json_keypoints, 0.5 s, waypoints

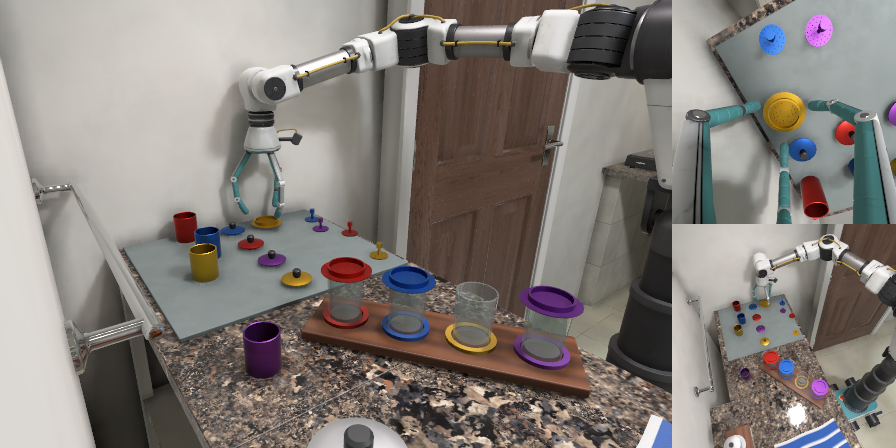R 472 -719 962, 0 0 -100, 82 57 0, 83, tips 0 -47 200, 42 24 199, -41 24 199. Base. Camera 929 217 1310, -55 -76 -35, -81 58 1
{"arm": {"points": [472.8, -718.7, 1081.6, 430.4, -748.4, 961.8, 514.4, -689.5, 961.4], "thumb": [0.0, -47.5, 199.7], "index": [41.6, 24.2, 199.5], "middle": [-40.9, 24.1, 199.4]}, "base": [0.0, 0.0, 0.000]}

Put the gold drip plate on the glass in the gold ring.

{"arm": {"points": [471.6, -717.0, 1054.8, 428.6, -747.2, 935.0, 514.0, -687.3, 934.7], "thumb": [0.0, -48.2, 199.4], "index": [42.6, 24.2, 199.5], "middle": [-41.9, 24.1, 199.4]}}
